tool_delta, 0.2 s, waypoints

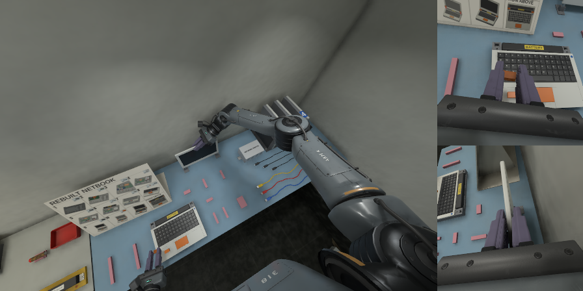R -125 714 362, -70 58 -41, -44 9 89, 13. L -275 774 -124, -26 59 76, 95 0 32, 23. Base. Camera 901, 0 89 46, 100 0 0

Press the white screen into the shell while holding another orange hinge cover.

R537492478501504500487 L501500501500499500477 B500500500
